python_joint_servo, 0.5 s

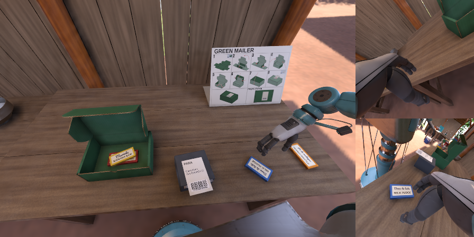R joints 62 92 -80 97 128 -71 -90, 298 -441 859, -21 0 -98, 11 99 -2, 73, tips 15 3 125, 21 91 126, 4 92 125. L joints 51 125 -102 138 -35 -21 123, 252 468 881, 14 2 -99, -98 -14 -14, 73, tips 15 -3 125, 21 -91 125, 4 -91 125. Torso joints 283. Base. Head -15 49. Camera 153 -20 1334, 63 -17 -76, -26 -97 0
right.servo_j([1.081, 1.600, -1.399, 1.686, 2.229, -1.246, -1.565])
right.gripper.move(0.073)
right.move_thumb(0.015, 0.003, 0.125)
right.move_index(0.021, 0.091, 0.126)
right.move_middle(0.004, 0.092, 0.125)
left.servo_j([0.889, 2.190, -1.772, 2.417, -0.616, -0.372, 2.155])
left.gripper.move(0.073)
left.move_thumb(0.015, -0.003, 0.125)
left.move_index(0.021, -0.091, 0.125)
left.move_middle(0.004, -0.091, 0.125)
torso.move(0.283)
base.move(0.000, 0.000, 0.000)
head.move(-0.265, 0.860)

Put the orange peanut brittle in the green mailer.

right.servo_j([0.986, 1.586, -1.453, 1.142, 2.420, -1.418, -2.255])
left.servo_j([0.887, 2.189, -1.771, 2.417, -0.614, -0.373, 2.154])
left.gripper.move(0.074)
left.move_thumb(0.016, -0.002, 0.124)
head.move(-0.262, 0.859)
